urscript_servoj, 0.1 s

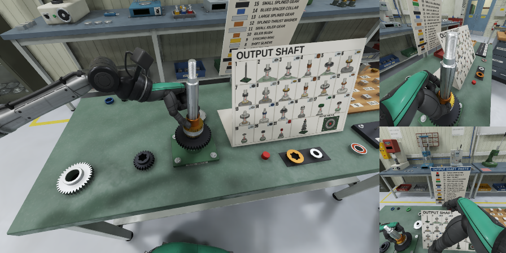R joints 125 69 -61 93 -71 86 -132, 502 -258 461, 0 61 -79, 100 0 0, 96, tips 15 -12 123, 21 106 124, 4 106 125, -13 107 122, -28 104 102. L joints 73 59 -57 122 86 -52 44, 472 42 147, -26 -56 -79, -91 42 1, 21, tips 16 -22 124, 16 -72 125, 6 -45 62, -10 -42 56, -22 -41 51. Torso joints 154. Base. Camera 193 10 430, 66 9 -75, 11 -99 -3
servoj([2.1755, 1.1963, -1.0653, 1.6219, -1.2352, 1.5028, -2.3107]) # right
rq_move(0) # right
set_thumb([0.015, -0.012, 0.123]) # right
set_index([0.021, 0.106, 0.124]) # right
set_middle([0.004, 0.106, 0.125]) # right
set_ring([-0.013, 0.107, 0.122]) # right
set_little([-0.028, 0.104, 0.102]) # right
servoj([1.2775, 1.0349, -1.0024, 2.1326, 1.5042, -0.9095, 0.7726]) # left
rq_move(199) # left
set_thumb([0.016, -0.022, 0.124]) # left
set_index([0.016, -0.072, 0.125]) # left
set_middle([0.006, -0.045, 0.062]) # left
set_ring([-0.010, -0.042, 0.056]) # left
set_little([-0.022, -0.041, 0.051]) # left
set_torso([0.154])
set_base([0.000, 0.000, 0.0000])

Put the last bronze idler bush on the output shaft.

servoj([1.2733, 1.0586, -0.9842, 2.1144, 1.5515, -0.9136, 0.7231]) # left
rq_move(172) # left
set_thumb([0.016, -0.016, 0.124]) # left
set_index([0.016, -0.078, 0.125]) # left
set_middle([0.006, -0.044, 0.068]) # left
set_ring([-0.010, -0.042, 0.060]) # left
set_little([-0.022, -0.040, 0.053]) # left
